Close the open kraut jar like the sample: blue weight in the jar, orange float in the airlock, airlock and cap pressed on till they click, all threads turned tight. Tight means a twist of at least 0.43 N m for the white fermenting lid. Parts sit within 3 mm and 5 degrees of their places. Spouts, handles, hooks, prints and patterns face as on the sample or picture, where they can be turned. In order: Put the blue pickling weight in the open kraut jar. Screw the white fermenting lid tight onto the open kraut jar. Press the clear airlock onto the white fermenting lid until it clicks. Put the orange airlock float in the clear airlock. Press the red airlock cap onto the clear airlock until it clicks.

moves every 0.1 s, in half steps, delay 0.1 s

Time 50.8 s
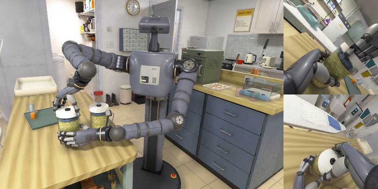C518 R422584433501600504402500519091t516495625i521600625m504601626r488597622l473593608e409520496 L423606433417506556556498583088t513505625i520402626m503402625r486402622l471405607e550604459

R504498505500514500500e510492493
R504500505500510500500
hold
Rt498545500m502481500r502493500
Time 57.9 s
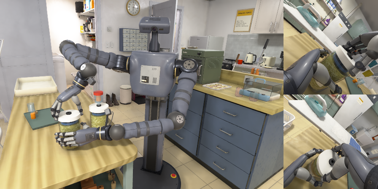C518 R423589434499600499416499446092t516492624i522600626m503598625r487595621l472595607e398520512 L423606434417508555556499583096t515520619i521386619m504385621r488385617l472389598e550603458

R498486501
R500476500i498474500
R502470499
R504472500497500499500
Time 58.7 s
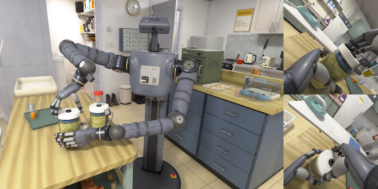C518 R422585435501600500415500447091t516491624i522596626m503597626r487592622l472591609e398519513 L423606434417508556556499583096t515520619i521386619m504385621r488385617l472389598e550603457

Rt499551500i498474500r501495500
hold
hold
Lt500499500m500501500l499501501
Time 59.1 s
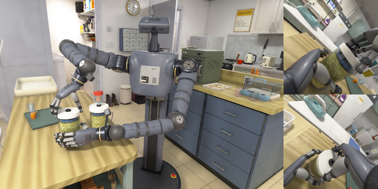C518 R422585434500600500415500447091t516491624i522596626m503597625r487592622l472591609e398519513 L423606434417508556556499583096t515520619i521386619m504385621r488385617l472389598e550603457

Lt500494503i500504503m500505503r500505503l500509506
Lt500495503
Rt498551500 Li500506503m500505503r500505503
Lt500496502i500508503m500505502r500505502l500503502
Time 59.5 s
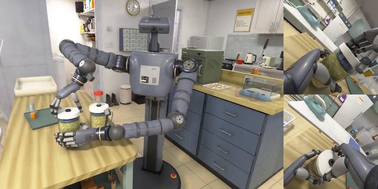C518 R422585434500600500415500447091t516491624i522596626m503597625r487592622l472591609e398519513 L423606434417508556556499583096t515517621i521388621m504389623r488389619l472396602e550603457

Lt500496502i500506503m500505502r500505502l500504502
Lm500505501r500505501
Lt500496502m500504501r500506501
Lt501500500i500502501m500505500r500505500
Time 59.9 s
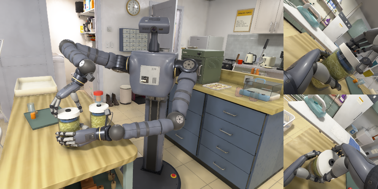C518 R422585434500600500415500447091t515491624i522596626m503597625r487593622l472591609e398519513 L423606434417508556556499583096t515513623i521396625m504396625r488395622l472401605e550603458

Li500507501m500505500r500505500l500497498
Li500506501m500504500r500504500
Lt500499500i500499499m500505500r500505500
Lm500505500r500505500l499495497
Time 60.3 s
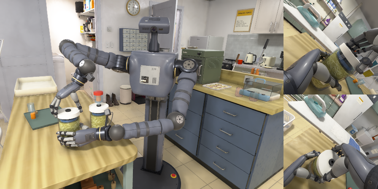C518 R422585434500600500415500447091t515491624i521596626m503597625r487593622l472591609e398519513 L423606434417508555555499583096t516515622i521400626m504401625r488401622l473400604e550603458

Lm500505500r500505500l499494497
Rt499550500i498473500m502478498r502494500 Lm500505500r500505500
Lt500492502m500500499r499500500
Lt500472505i500507502m500504500r500502500l501502501
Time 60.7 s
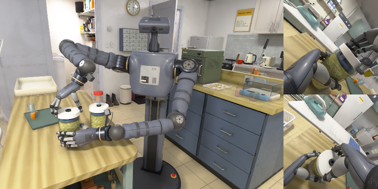C518 R422585434501600500415501447091t515491624i522596626m504597626r487593622l472591609e398519513 L423606434417508555556499583095t515513622i521400626m504406625r488406621l471393600e550603457

Lt501454502i500517503m500509500r500503500l501504502
Lt502445498i499524503m500515499r500508501
R504490503500510500500 L503496501m500517499r500510501l500501500
R504492503503524501500 L501492502t503449497m500518499l500499499
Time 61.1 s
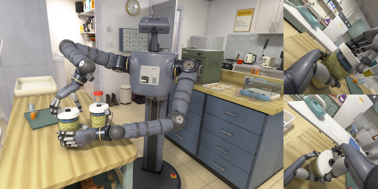C518 R422585434500600500415500447091t514491624i522596626m504597625r488593622l472591609e398519513 L423606434417508556556499583088t515507624i520402627m504404625r487403621l472397602e550603458

R504494503503532501500 L501490502503500501500
R504496503503530501500t503549501r500494500e518490473 L501488502
R502498504503526501500 L501490502503498501500
R502496504502524499500t506549501
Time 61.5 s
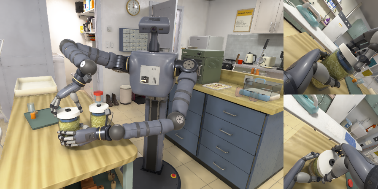C518 R422585434500600501407501463091t511491624i522596626m504598626r488594622l472591609e401518508 L423606434418508556556498583088t514507624i520403627m503404625r487404621l472396601e550603457

R502498504502524499500
R502498504500520500500t508549501i496474500
R504498503500518500500 L500492500
R502498504500516500500t510549501
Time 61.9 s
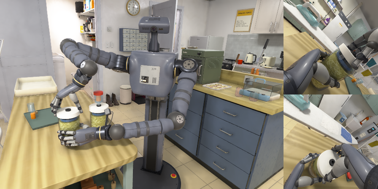C518 R422585434500600501403501477091t510491623i522596626m505598626r488594622l472591609e403518505 L423605434418507557557497582088t513507624i519403627m503404625r487404621l472395601e550603457

R502498504502514499500 Lt507449498
R504498503502512499500t511549501m500478498r500493501
R504498503500510500500
R504498503500508500500
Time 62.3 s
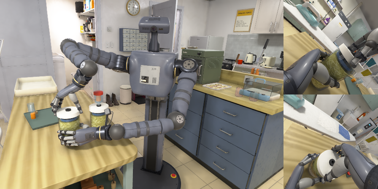C518 R422585434500600502401501486091t512491624i522596626m504597625r487594622l472591609e404518503 L423605434418507557557497582088t512507624i519403627m503404625r486404621l472395601e550602457

R504498503500508500500t511549501
R503498501500510500500 Lt509449498
hold
R502500504502510499500t512549501i496473500r500494500
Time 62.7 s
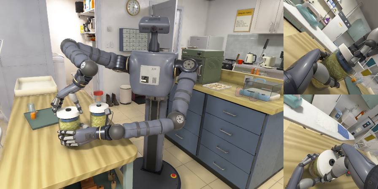C518 R422584434500600501401500488091t513491624i522596626m504597626r487593622l472591609e405518503 L423605434418507557557497582088t512507624i519403627m503404625r486404621l472395601e550602457

R502500504
R504500503499510498500
R503498501499510498500
R503500501500510500500
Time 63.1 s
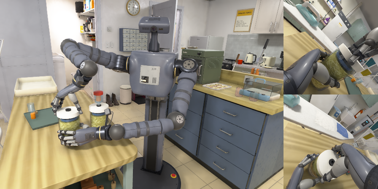C518 R422585435501600502400501492091t515491624i521596626m504597625r487593622l472591609e405518502 L423605435418507557557497582088t513507624i519403627m502404625r486404622l472395601e550603457

R504500503500510500500
R504500503500510500500
R504500503500510500500
Lt509450498
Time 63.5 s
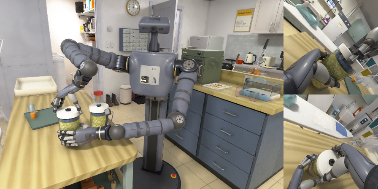C518 R422585434501600502400501496091t515491624i521596626m504597625r487593622l472591609e405518502 L423605434418507557557497582088t513507624i519403627m502404625r486404622l472395601e550603457

R504500503500508500500
R503500501500510500500
R503500501499512498500
Re505498493
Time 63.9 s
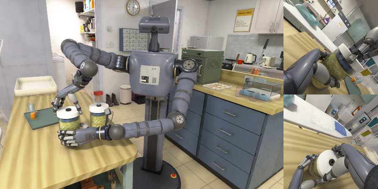C518 R422584434500600502400500498091t514491624i521596626m504597625r487593622l472591609e406518501 L423605435418507557557498582088t513507624i519403627m502404625r486404622l472395601e550603458

R504490503500500500500 L501498502500500500500
hold
L501498502
Rt507548501r501494500
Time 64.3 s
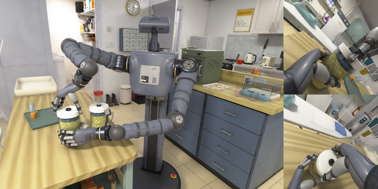C518 R422584434500600502400500497091t517491624i521596626m503597625r487592622l472591609e406517501 L423605435420506559559497580088t516507624i519403627m503404625r487404622l472395601e549603458

hold
L503498501500500500500
R501494502
hold
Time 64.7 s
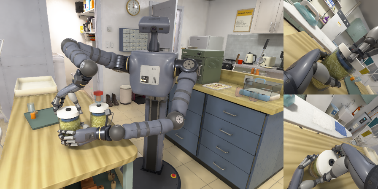C518 R422584434501600502400501497091t517490624i521596626m503596625r487592622l472591609e406517501 L424605435421506561560497580088t516507624i519403627m503404625r487405622l472395601e549603458

Rt505548501r501494500 Lt504451498
hold
Lt502463501i501516502m501513500r501507501
Rt504548501 Lt501488502i500505501m500504500r500502500
Lt500501500i500499500m500499500r500499500l500499500
Lt501502500i500498500m500498500r500498500l500498499
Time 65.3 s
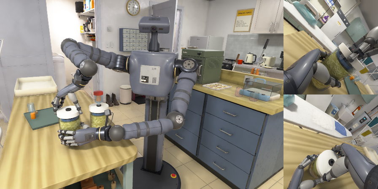C518 R422584434501600502400501498091t517490624i521596626m503596625r487592622l472591609e406517501 L424605435421506560560497580089t516507624i519403627m503404626r487404622l472395601e549603458

Lt502502500i500498500m500497500r500497500l500496498
Rt500547501m503480498 Lt502502500i500498499m500496500r500496500l500496497
L502500504t501509496i501487493m501485496r500484496l500490492
R503490501t497547501r502494500 Lt499514493i502483490m501485496r501484495l500493494
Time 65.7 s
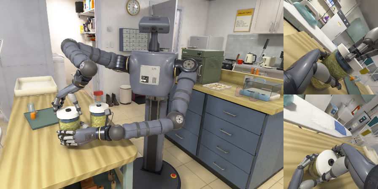C518 R422584434501600502400501499091t520490624i520596626m503596626r487591622l472591609e406518501 L423605435420506560560497580096t516512623i519398625m502400626r486401622l472391599e550603458

Lt498509495m501489496l500495496
Rt495547501 Lt499502498i501496498l499498498
R504492503 Li501502502l499500500
R504504503496500500500t494547501i499473500 Lt501499500i500504503l499501501
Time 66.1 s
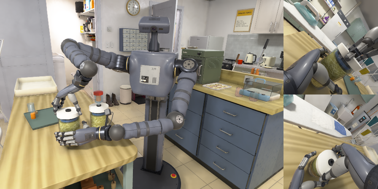C518 R422585434501600502400501499091t520490624i520596626m503596626r487591622l472591609e406518501 L423605435420506559559497580096t515522618i521382616m503386621r487385617l472387596e550603458

R502518504494500501500 Lt499500500
R502518504t494547501 Lt499500500i500501501
R501508502
R504506503
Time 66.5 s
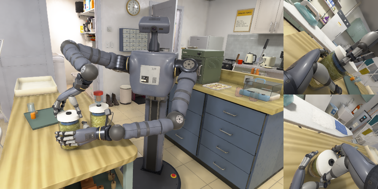C518 R422589434500600499400500499091t516490624i521596626m504596626r487592622l472591609e405520501 L423605435420506559559497581096t515521618i521386619m503386621r487385617l471388597e550603458

R502510504
Rt496546501r501494501
R501510502
hold
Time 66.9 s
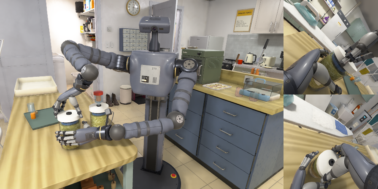C518 R422589434500600498400500499091t515490624i521596626m504596625r487592622l472591609e405520501 L424605435420506559559498581096t515520618i521386620m503386621r487385617l471388597e550603458

hold
R501516502t498523504i498487501m501489500r501497500 L510496493500496500500
Rt501500500i500500501m500499500r500499500 L523494482
R502512504t501499499i500502500m500502500r500502500l500501499 L539490470
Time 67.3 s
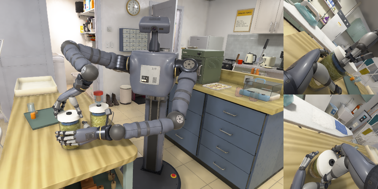C518 R422589434500600498400500500092t513489623i521595626m504596625r487592622l472591609e405520500 L424604435419506558558498581096t515520618i521386620m503386621r487385617l471388597e551603458

R501506502t500498499i500502500m500503500r500503500l500503499 L547488464
R501492502t500497498i500503500m500504500r500504500l500504498 L552486461
R498474505500498500500t500492496i500510497m500512498r500512500l500510496 L553484463
R489450514500494500500t500491495i500513495m500513497r500516497l501511494 L554484465
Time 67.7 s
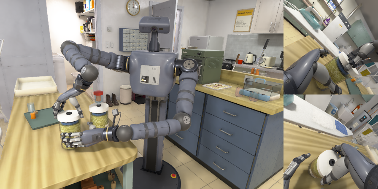C518 R422589434500600499400500499096t514486622i521599626m504600625r487595622l472595607e405520501 L434602428419506558558497582096t515520618i521386620m503386621r487385617l471388597e559603454

R471436527500492500500t501496498i500509496r500514496l499517490e481470547 L552484466
R441450549500488500500t501501501i500509496r500508497l499512493e461480579 L542488473500500500500
R418476569502484499500e445502607 L530490479
R404498582502484499500e442524619 L513496489
